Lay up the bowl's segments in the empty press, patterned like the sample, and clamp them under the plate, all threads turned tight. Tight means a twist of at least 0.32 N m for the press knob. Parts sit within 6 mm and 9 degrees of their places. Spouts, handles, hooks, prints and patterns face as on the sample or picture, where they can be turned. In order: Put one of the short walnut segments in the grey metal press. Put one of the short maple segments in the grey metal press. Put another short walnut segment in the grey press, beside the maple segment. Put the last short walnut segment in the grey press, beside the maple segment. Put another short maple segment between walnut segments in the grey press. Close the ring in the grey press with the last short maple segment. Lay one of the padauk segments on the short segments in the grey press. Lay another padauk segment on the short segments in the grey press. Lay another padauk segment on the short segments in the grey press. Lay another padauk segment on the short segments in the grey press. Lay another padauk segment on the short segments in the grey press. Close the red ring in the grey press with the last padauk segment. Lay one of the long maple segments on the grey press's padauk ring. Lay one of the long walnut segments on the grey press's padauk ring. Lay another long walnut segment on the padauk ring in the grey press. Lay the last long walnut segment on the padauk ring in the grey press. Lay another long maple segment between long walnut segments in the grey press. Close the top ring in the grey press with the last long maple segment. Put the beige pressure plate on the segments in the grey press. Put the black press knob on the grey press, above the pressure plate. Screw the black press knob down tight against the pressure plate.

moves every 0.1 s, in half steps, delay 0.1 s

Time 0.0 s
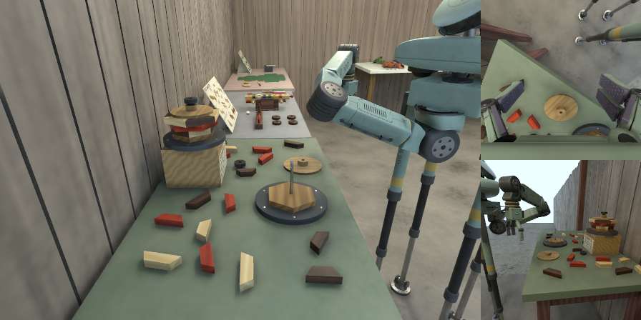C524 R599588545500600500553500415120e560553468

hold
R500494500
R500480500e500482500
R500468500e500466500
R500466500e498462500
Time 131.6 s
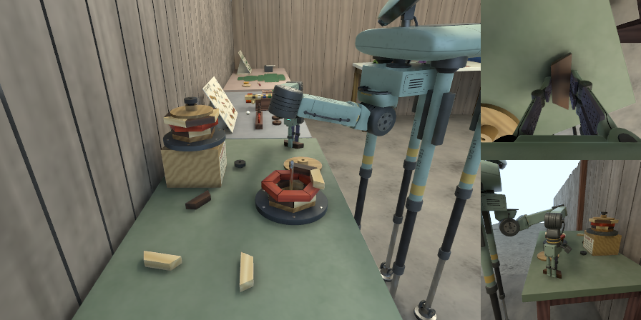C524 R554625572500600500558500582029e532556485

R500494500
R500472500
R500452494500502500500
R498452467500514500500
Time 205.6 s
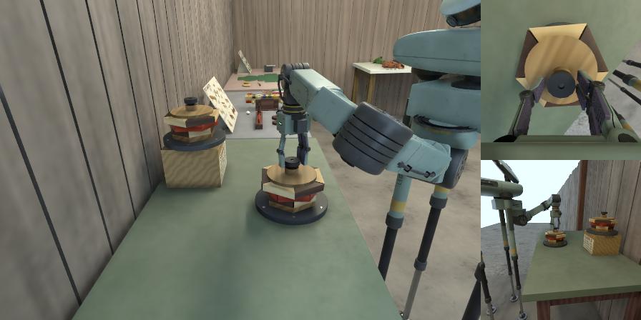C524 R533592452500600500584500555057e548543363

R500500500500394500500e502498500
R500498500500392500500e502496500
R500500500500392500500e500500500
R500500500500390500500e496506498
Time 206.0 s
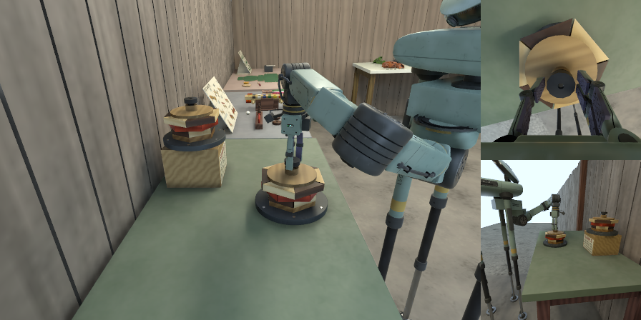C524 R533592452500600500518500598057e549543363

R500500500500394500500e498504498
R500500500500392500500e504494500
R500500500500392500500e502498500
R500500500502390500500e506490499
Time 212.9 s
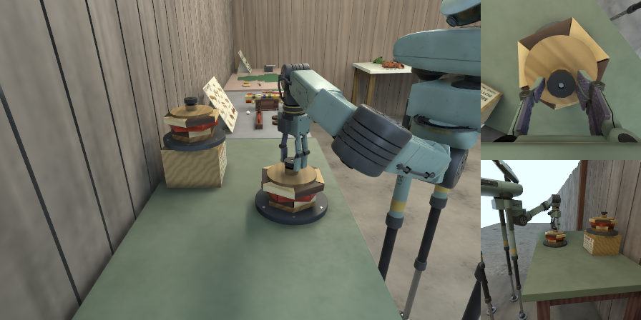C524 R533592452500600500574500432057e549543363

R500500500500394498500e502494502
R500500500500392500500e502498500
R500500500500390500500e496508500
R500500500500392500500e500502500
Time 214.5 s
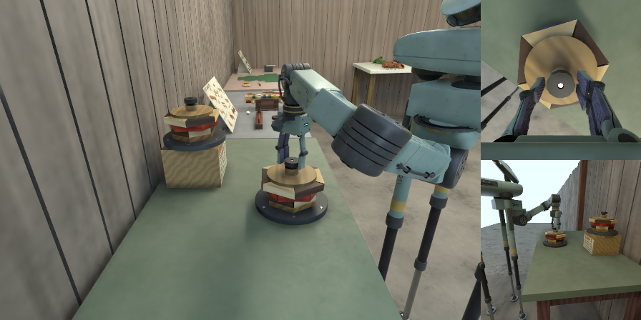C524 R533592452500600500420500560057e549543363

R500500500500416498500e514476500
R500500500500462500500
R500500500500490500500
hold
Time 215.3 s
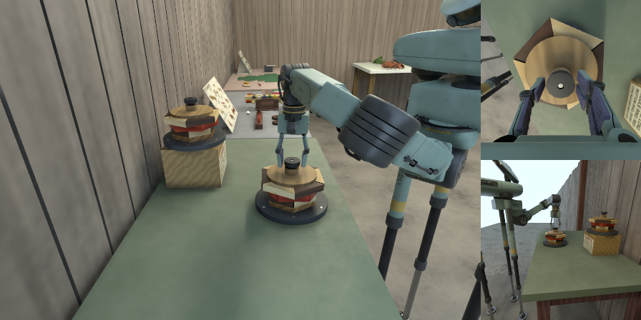C524 R533592451500600500403500526053e551540363

hold
hold
hold
hold
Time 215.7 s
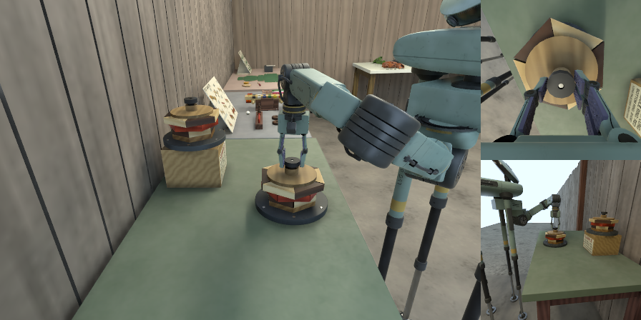C524 R533592451500600500403500526046e551540363

hold
R498500500500522500500
R498500500500564500500e476538501
R498500500500594502500
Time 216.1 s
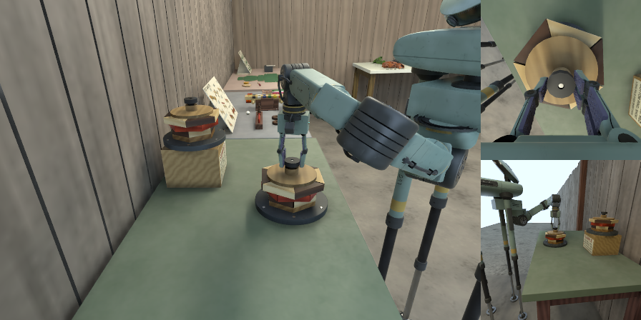C524 R533592451500600500411500546045e549543363

R498500502500604502500
R500500502500602500500
R500500500500604500500e488524503
R500500500502604500500e498508500
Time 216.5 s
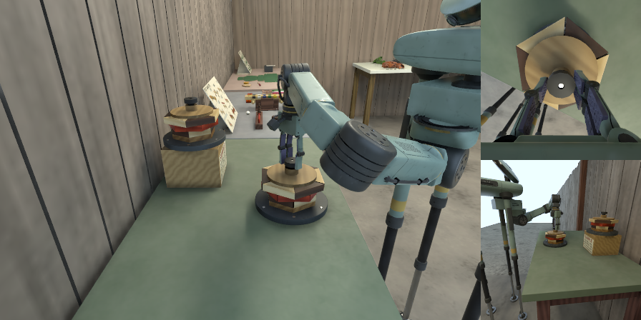C524 R533592451500600500469501595045e544551364

R500500500502604500500e500504498
R500500500500602500500e502498498
R500500500502604500500e502502498
R500500500502604500500e504498498
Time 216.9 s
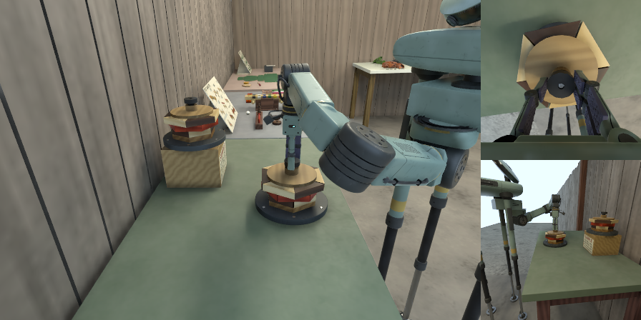C524 R533592452500600500544500590045e544551364

R500500500502602500500e496510500
R500500500502604500500e498508498
R500500500502602500500e502500498
R500500500500604500500e502498498
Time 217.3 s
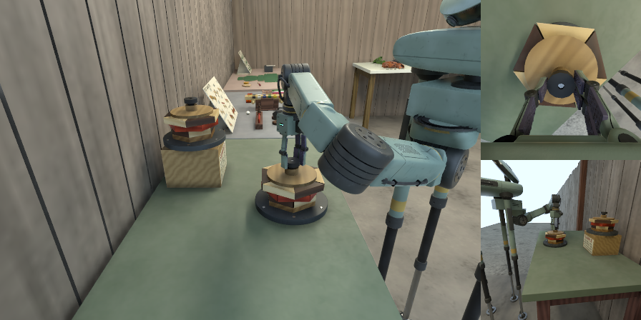C524 R533592452500600500594500533045e544552364

R500500500500604500500e504494498
R500500500500604500500e500502498
R500500498500606500500e502500498
R500500498500606500500e496510500
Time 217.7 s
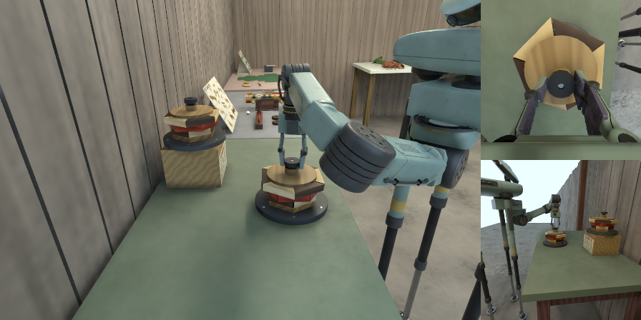C524 R533593452500600500591500458045e544551364

R500500498500606500500e498504500
R500500498500582500500
R500500498500542500500
hold
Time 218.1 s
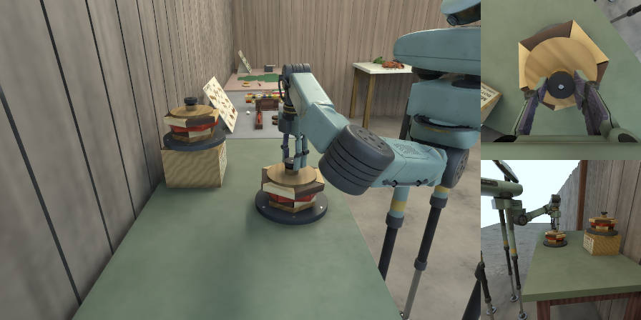C524 R534593452500600501556501417046e543553364

hold
R496500496498506500520
hold
hold
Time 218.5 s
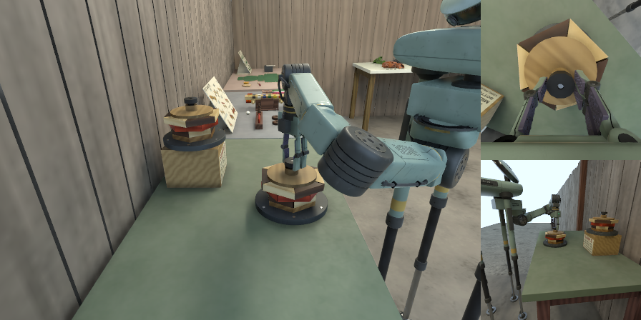C524 R533592451500600500555500416053e543553364

hold
hold
hold
R500496500
R500474500
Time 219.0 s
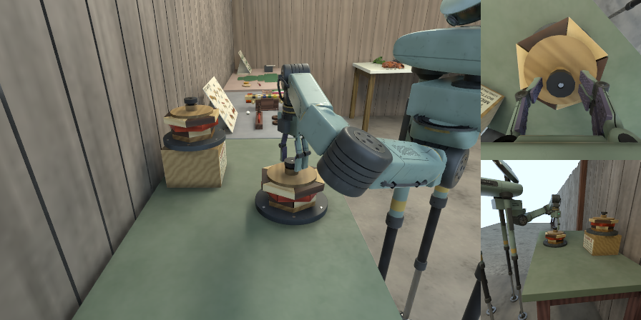C524 R533592451500600500554500416065e543553364

R502448500
R513434494
R527436489
R534450484
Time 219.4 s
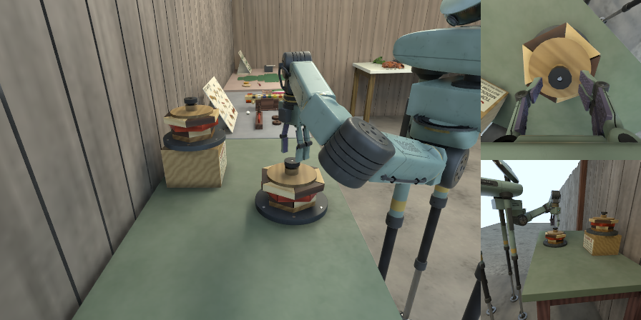C524 R535581451500600500554500416065e545547365

R536468484
R523484487
R508496495
hold
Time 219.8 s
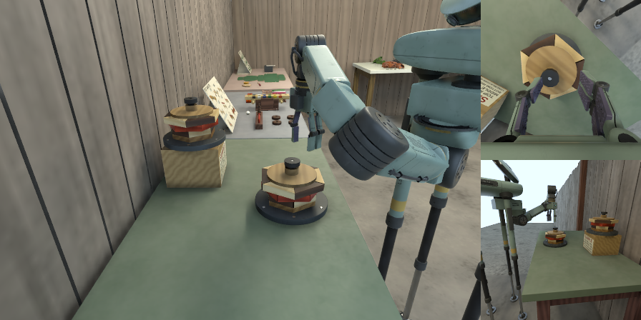C524 R541575448500600500554500416065e548545363

hold
hold
hold
hold
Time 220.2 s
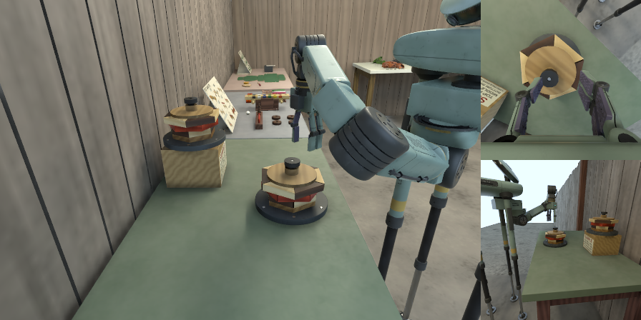C524 R541575448500600500554500416066e548545363

hold
hold
hold
hold
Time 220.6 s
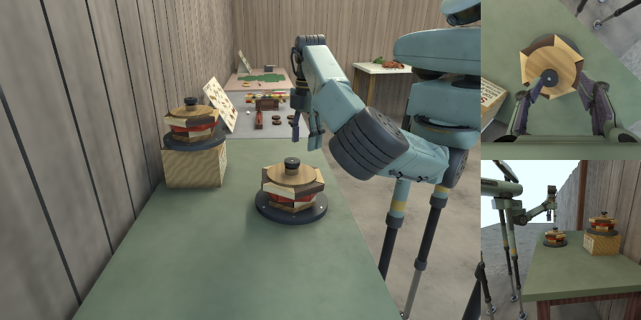C524 R541575448500600500554500416066e548545363

hold
hold
hold
hold
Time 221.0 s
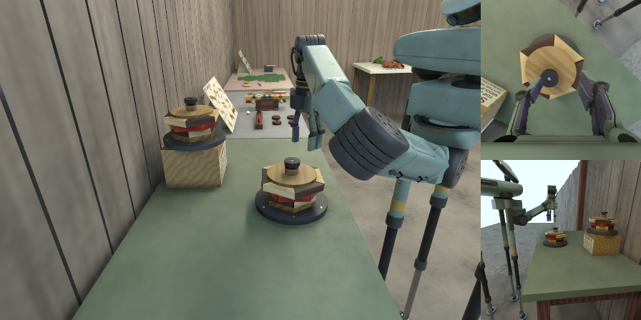C524 R541575448500600500554500416066e548545363

done
